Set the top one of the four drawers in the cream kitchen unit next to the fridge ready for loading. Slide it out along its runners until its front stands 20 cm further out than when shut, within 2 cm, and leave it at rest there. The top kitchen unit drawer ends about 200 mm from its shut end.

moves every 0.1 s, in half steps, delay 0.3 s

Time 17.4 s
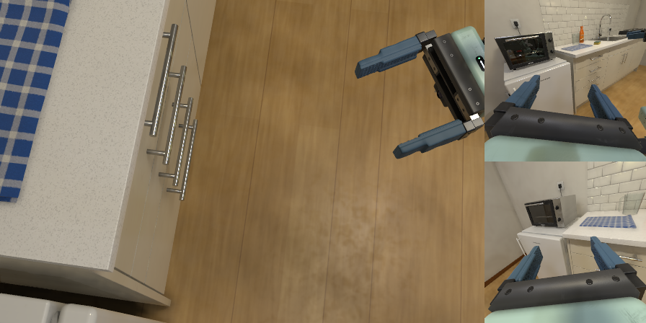C572 R535641308407507465464496593094e629597278 L557646148425509566566528570094e653601145

hold
R493506504507502500500
R484514512518504499500
R468528521530506499500
R454540529538508499500
R445550537543508498500
R441554539545508497500
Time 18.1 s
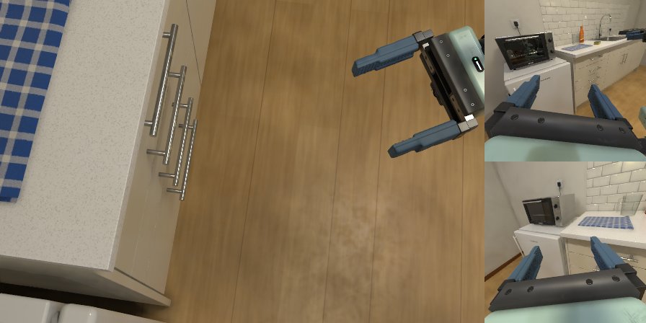C572 R534643309406509467466491593094e628597279 L557646148425509566566528570094e653601145

R440554540544506496500
R440554540545506495500
R440554540545506495500
R441554539544506493500
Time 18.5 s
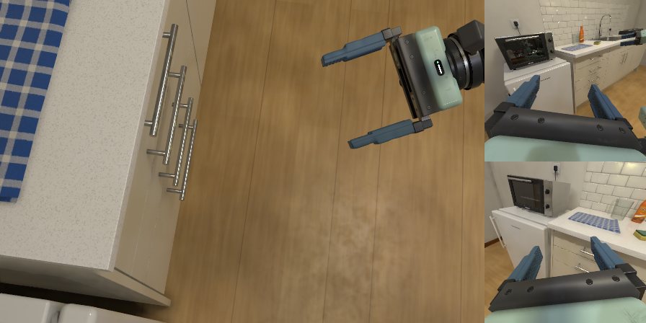C572 R524651315405517474469468590094e621597284 L557646148426509566566528570094e653601145

R440554537544504493500
R440554537545502490491
R438554536545502490500
R440554537544502488484
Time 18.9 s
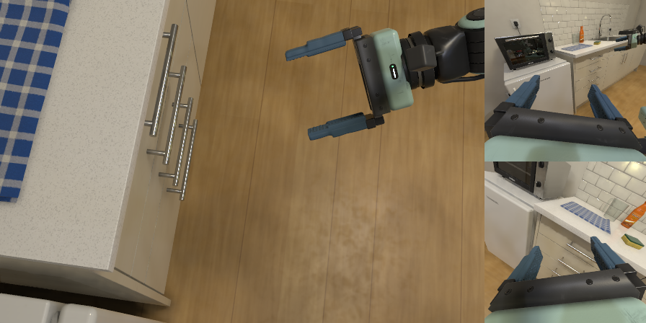C572 R514660322405526482470446579094e612599289 L557646148425509566566528570094e653601145

R439554535543500487500
R439552535543498487491
R438554533542498485500
R439554531542496485492
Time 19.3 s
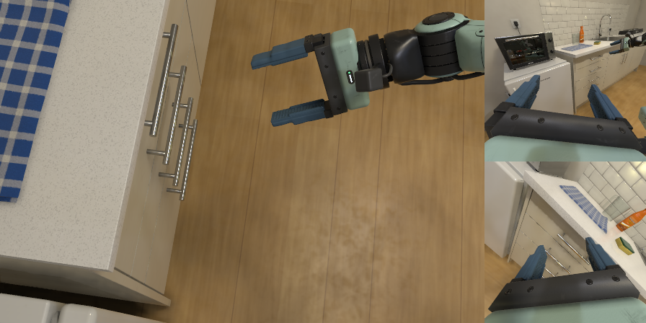C572 R502671329407536492466427560076e599602295 L557646148425509566566528570094e653601145

R438554529543496482500
R440554528542496480491
R442550524542494480500
R449546520539492480500
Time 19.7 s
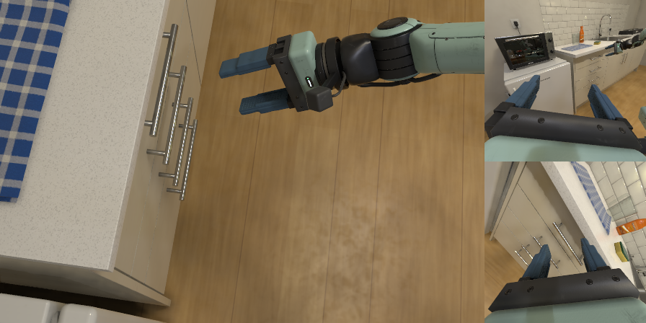C572 R492679333410544499460418541059e594606299 L557646148425509566566528570094e653601145

R458538515536492482500
R468528512529494483500
R479518508519496489500
R489508504510498494500
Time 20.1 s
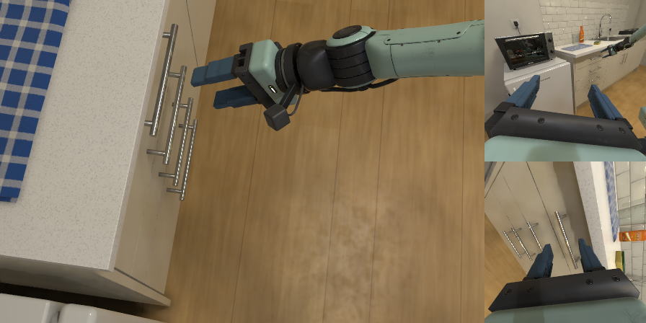C572 R482688337416554508448416516050e585613305 L557646148425509566566528570094e653601145

hold
hold
hold
R482512513500500500482
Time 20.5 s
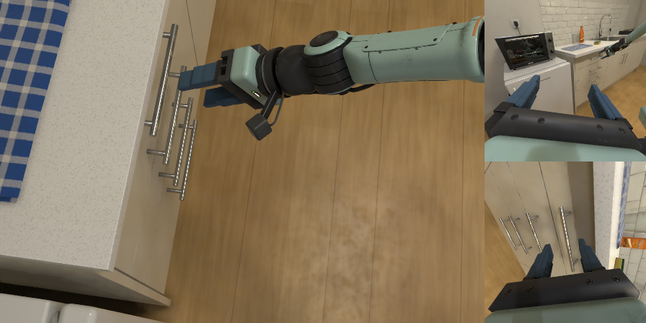C572 R479691338419557511443418508050e582614305 L557646148425509566566528570094e653601145

R464526526
R444540535
R437546534
R439542526
R447536517
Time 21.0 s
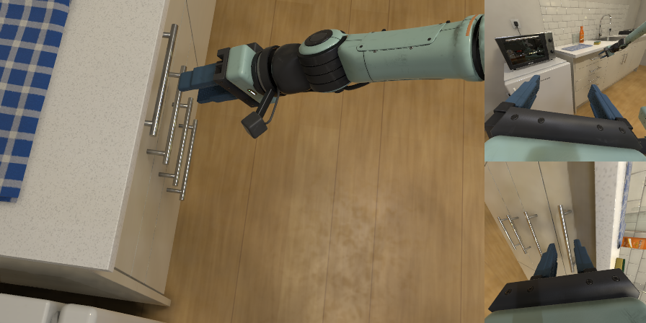C572 R476692340419557511443418508032e580617307 L557646148425509566566528570094e653601145

R459528510
R471520505
hold
hold
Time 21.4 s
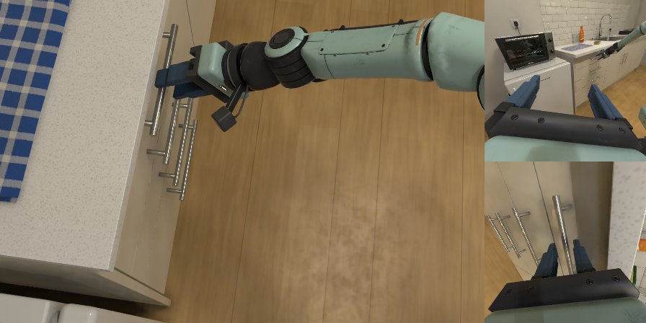C572 R466700345419557511443418508032e571626310 L557646148425510566566528570094e653601145

hold
R500500500500500500468
hold
hold
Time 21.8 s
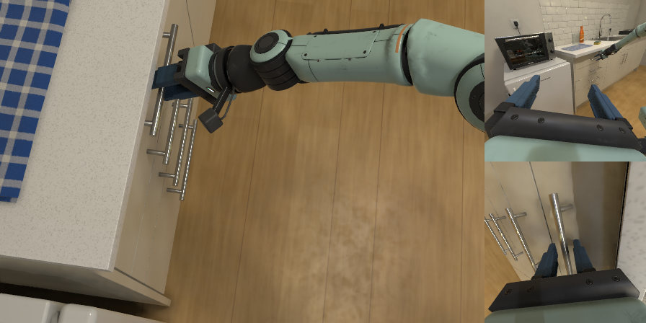C572 R462702345419557511443418508032e568629311 L557646148425509566566528570094e653601145

hold
hold
hold
R512502500
R526502497
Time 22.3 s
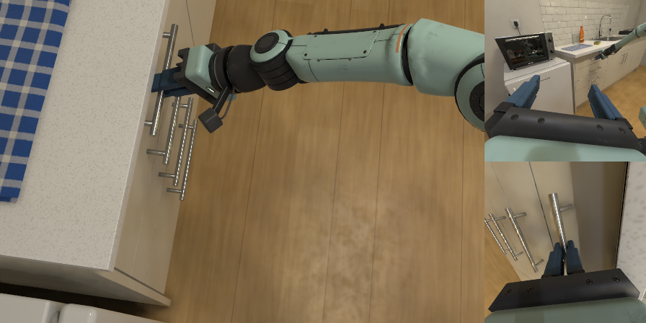C572 R462702345419557511443418508012e568630311 L557646148425509566566528570094e653601145

R550502494
R576502491
R602504485
R616504484
R622504483
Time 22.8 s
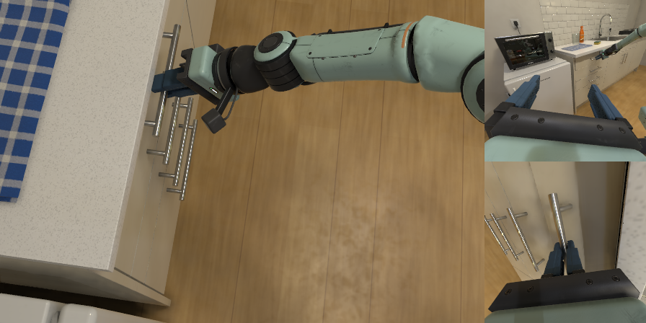C572 R464702345418557511444418508012e571629313 L556646148426510566566527570094e653601145

R624502483
R626502482
R620502484
R605502485
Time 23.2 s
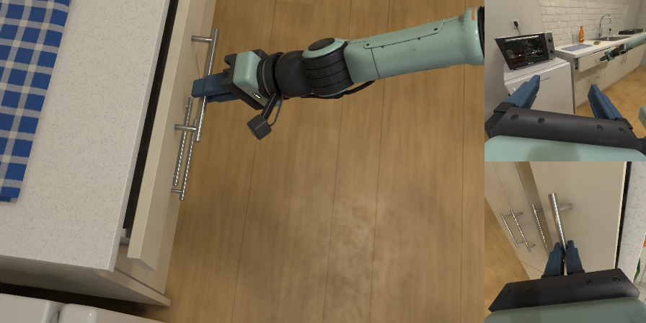C572 R482702343419557511444418508012e595633324 L556646148426509566566528570094e653601144

R586502489
R563502493
R544502496
R525502499
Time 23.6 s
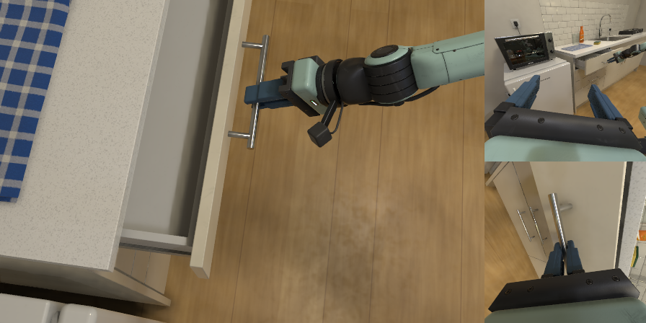C572 R503702340419557512443418508012e618636325 L556646148426509566566528570094e653601145

hold
R505502501
hold
hold
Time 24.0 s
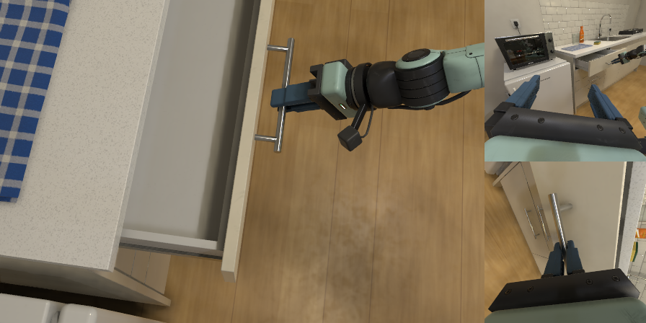C572 R511702338419557511444418508012e626635323 L557646148426509566566528570094e653601145

R500500500500500500500
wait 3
R500500500500500500520
hold
R500500500
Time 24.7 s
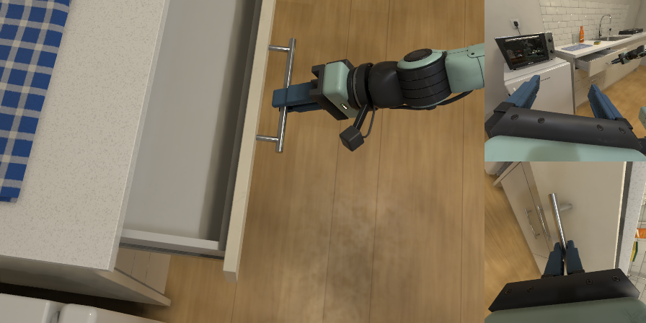C572 R512702338419557511444418508012e626635323 L557646148425509566566528570094e653601145

hold
R504496500
R518490499
R537476497
R559460494
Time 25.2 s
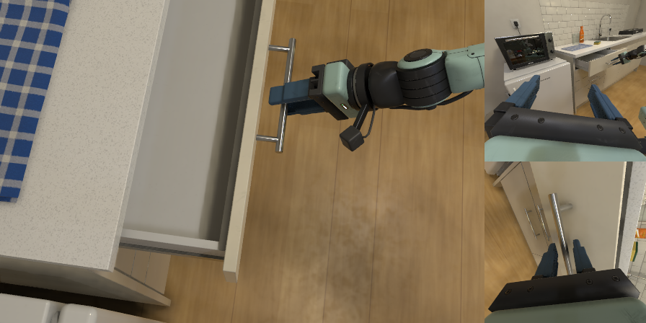C572 R512702338419557511444418508032e626635323 L557646148425509566566528570094e653601145

R573448490502500499538
R579444489
R574450487499500498540
R558460489499498498524
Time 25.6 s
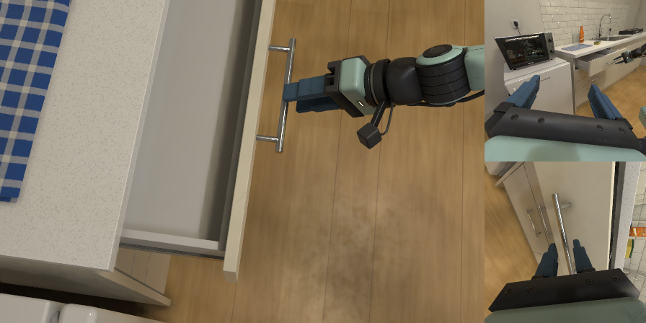C572 R520696338419557512444418508049e630624315 L557646148425509566566528570094e653601145

R540474493
R521486497
hold
hold
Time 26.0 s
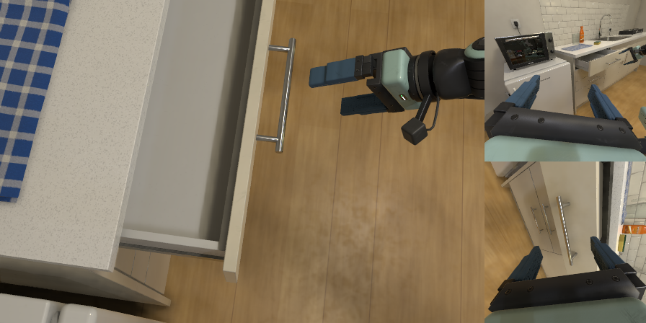C572 R531689336419558512443418508094e631611302 L557646148425509566566528570094e653601145

hold
hold
hold
hold
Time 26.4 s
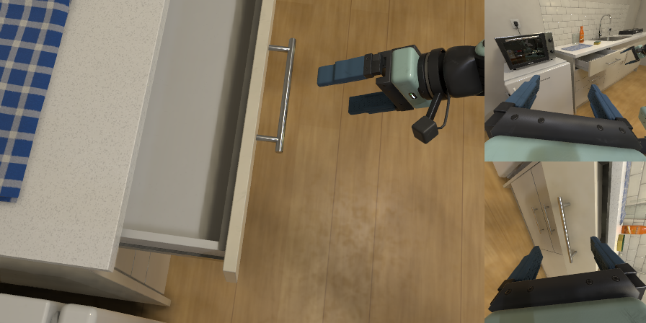C572 R532688336419558511443418507094e631608298 L557646148425509566566528570094e653601145

hold
hold
hold
hold
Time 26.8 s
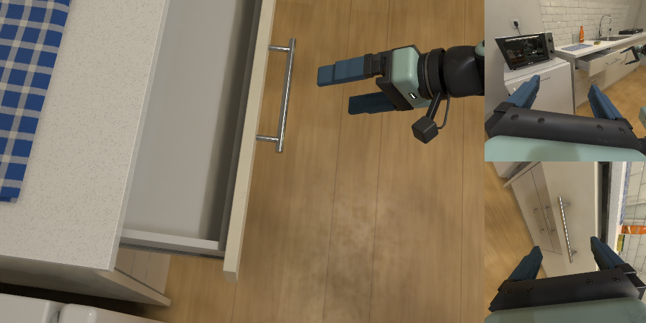C572 R532688336419558511443418507094e631608298 L557646148425509566566528570094e653601145

hold
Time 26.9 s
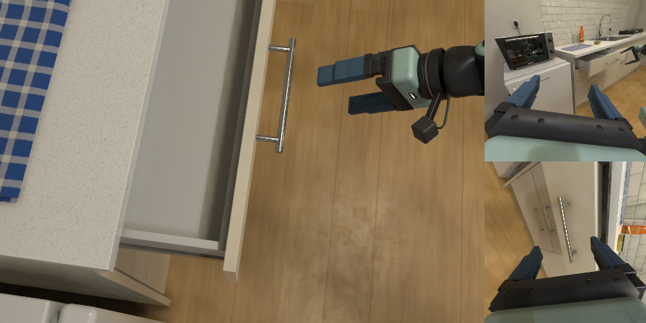C572 R532688336419558511443418507094e631608298 L557646148425509566566528570094e653601145

hold
hold
hold
hold
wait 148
done
